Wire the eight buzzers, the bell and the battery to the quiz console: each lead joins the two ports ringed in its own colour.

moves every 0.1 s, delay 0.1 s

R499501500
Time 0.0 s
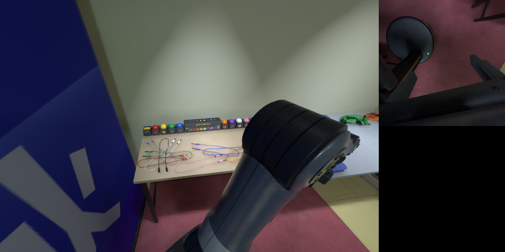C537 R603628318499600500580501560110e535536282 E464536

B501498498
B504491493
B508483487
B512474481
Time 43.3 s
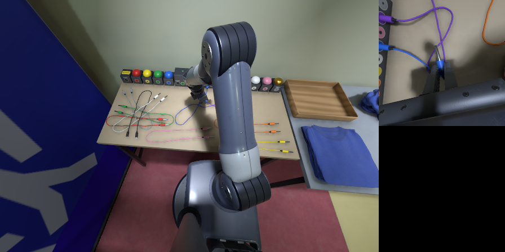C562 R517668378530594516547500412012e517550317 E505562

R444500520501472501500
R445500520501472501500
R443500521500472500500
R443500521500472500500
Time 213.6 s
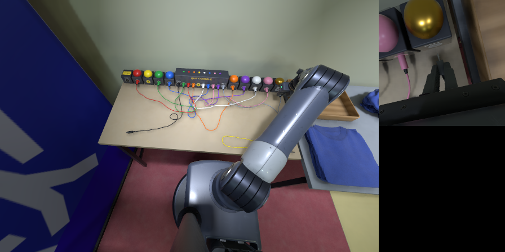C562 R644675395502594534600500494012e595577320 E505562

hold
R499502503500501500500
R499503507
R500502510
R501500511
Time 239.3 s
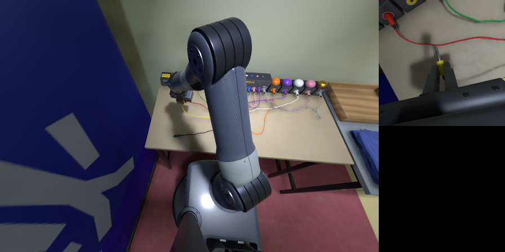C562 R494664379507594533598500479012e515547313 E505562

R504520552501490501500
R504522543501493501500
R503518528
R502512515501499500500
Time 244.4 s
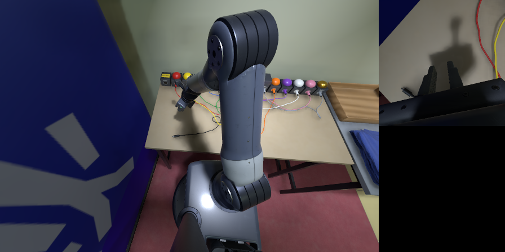C562 R488664354469594514540500592024e522538304 E505562

R492514441499467500500
R493513446500470500500
R494510458500477500500
R496507473500485500500
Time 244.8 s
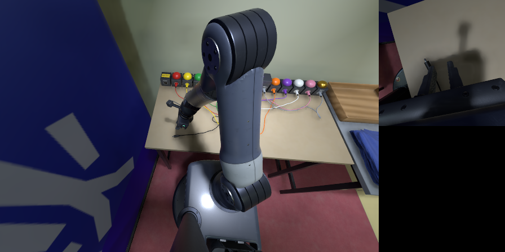C562 R485669332466594499499500600024e519537301 E505562

R499504487
R501502496499498500500
hold
hold
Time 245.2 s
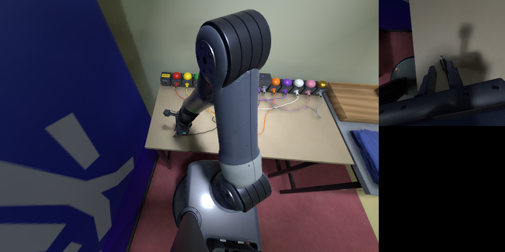C562 R484670325467594494485501599024e518537301 E505562

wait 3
R501501500
hold
hold
R500511500500499501500
R500521500
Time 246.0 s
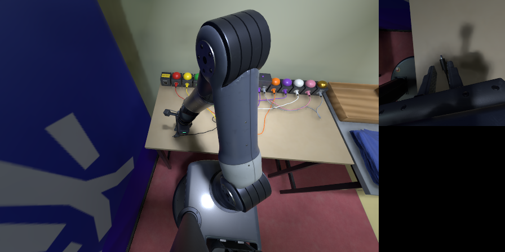C562 R484670325467594494485501599024e518537301 E505562

R500525500
R500523500
R500516499
R501509499
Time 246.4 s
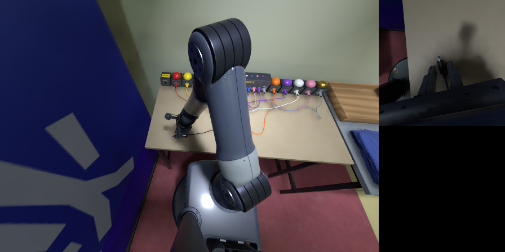C562 R484680325466594493484501599024e514544309 E505562

R501504499
R501504499500499500476
hold
hold
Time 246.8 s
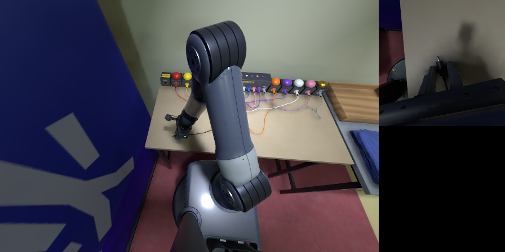C562 R483681326466594494484500599020e513545310 E505562

hold
hold
hold
R500497499500501500500
R499488502500503500500
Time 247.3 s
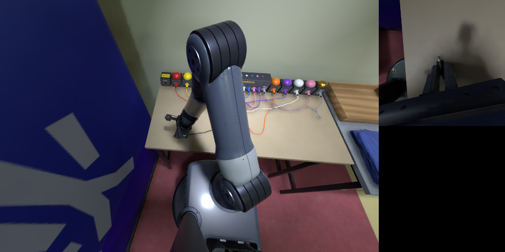C562 R484681325466594494484500599012e513545310 E505562

R497475511500508500500
R495468520500513500500
R491476533499521500500
R487488545500529500500
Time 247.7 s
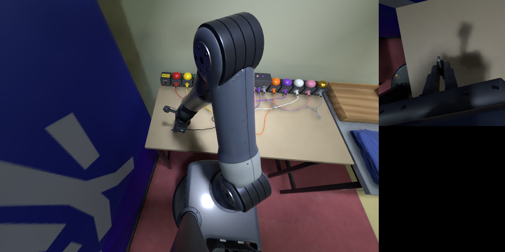C562 R481670332465594499499500600012e517539303 E505562

R484497550500533500500
R484499551500533500500
R484499552500534501500
R485499553500535501500
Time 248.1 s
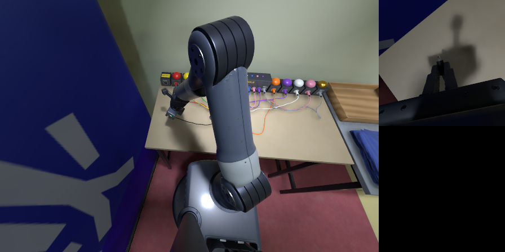C562 R474668354469594514545501589012e514541305 E505562

R484499553500535500500
R484499552500535500500
R484499553501536500500
R485500554501536500500
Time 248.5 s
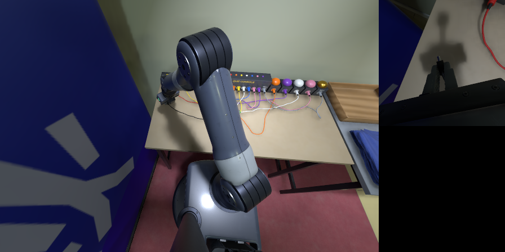C562 R467668377481594528583501555012e508549311 E505562

R485502554500536500500
R487505554500534501500
R492511547501527501500
R497516538501519500500
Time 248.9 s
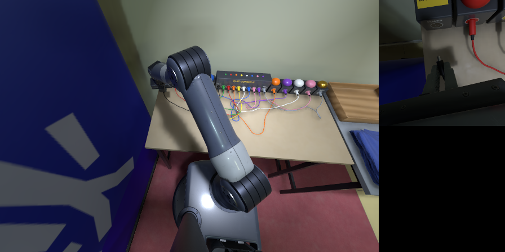C562 R461669401497594533600500508012e500564321 E505562

R500515525500512500500
R501511513
R501505504501502501500
hold
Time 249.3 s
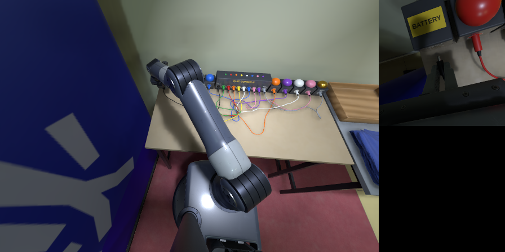C563 R460675410502594534600500493012e497578327 E505562

hold
R501500499
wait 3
R500499499
hold
hold
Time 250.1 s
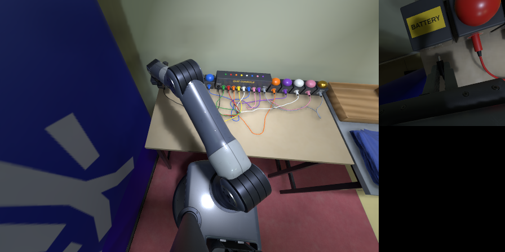C562 R460675410502594534600501493012e497578327 E505562

hold
R502501504
R503502508499500500500
R503502510
R502500510
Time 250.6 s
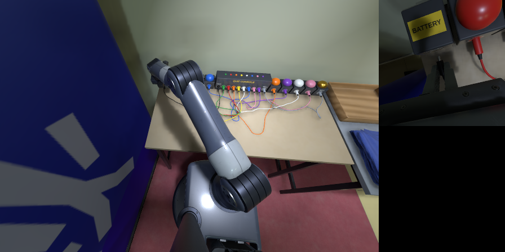C563 R461675413502594533600501493012e498581329 E505562

R502499509501500500500
R501499509
R502499512502500500500
R502499514503500500500
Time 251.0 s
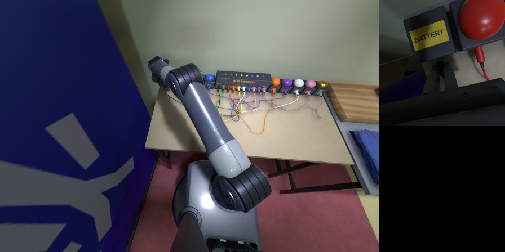C562 R461675416502595533600500493012e498584331 E505562

R502499512
hold
hold
R501499504502500501500
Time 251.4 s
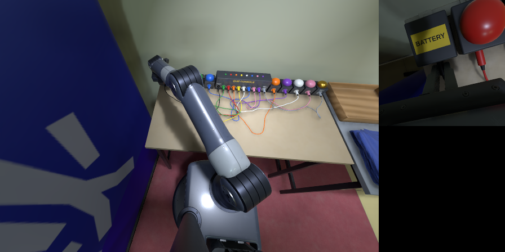C562 R461675418503594533600500493012e498586332 E505562

R501499500500500501510
R501499499500500501509
hold
hold
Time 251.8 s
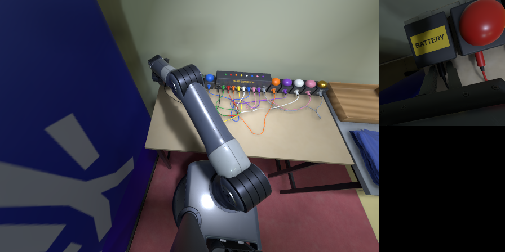C563 R461675417502595532600501493021e498585331 E505562

hold
hold
hold
hold
R500500498
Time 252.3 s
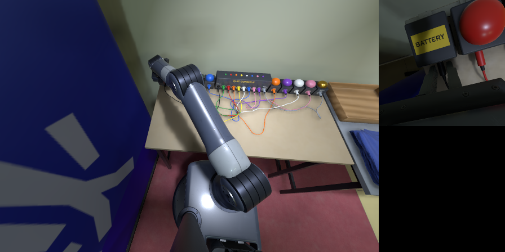C563 R461675417502595533600501493021e498585331 E505562

hold
hold
hold
R501495497
R501488493500500500505
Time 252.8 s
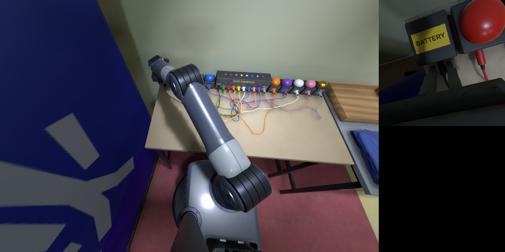C563 R461674416502595533600501493021e498584330 E505562

R501478487
R503471480500500500518
R508472471
R512478463500500500529
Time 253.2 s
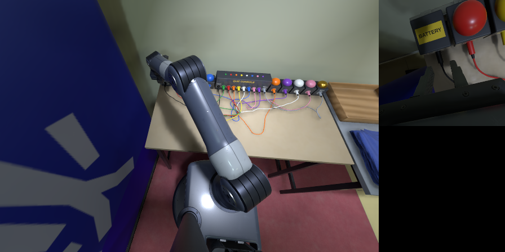C563 R462665410502594533600501493039e499575327 E505562

R515481458
R516482457501500500532
R517482456
R517483455500500499533
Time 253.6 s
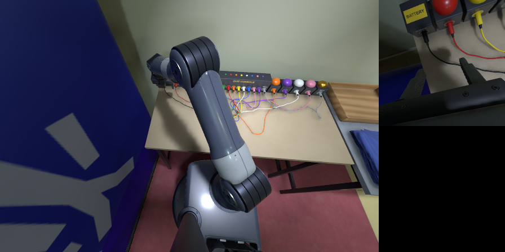C562 R468656392501594534600501493075e504555315 E505562

R516484457
R515485461500500500521
R511489471
R507493481
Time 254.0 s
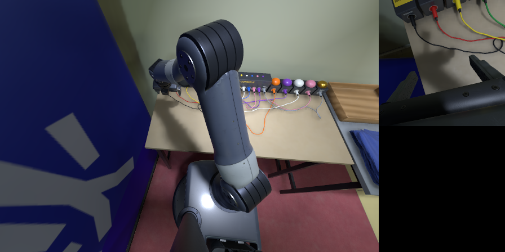C562 R474649375501594535600501493110e509542303 E505562

R504497491
hold
R501501499
hold
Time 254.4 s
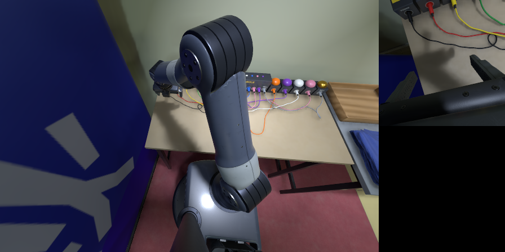C562 R475648372502594534600501493110e511538299 E505562

hold
hold
hold
hold
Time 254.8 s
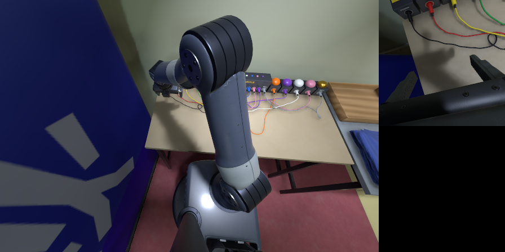C562 R475648372502594534600501493110e511539299 E505562

hold
hold
hold
hold
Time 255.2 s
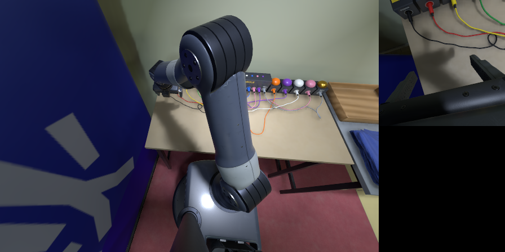C562 R475648372502594534600501493110e511539299 E505562

done
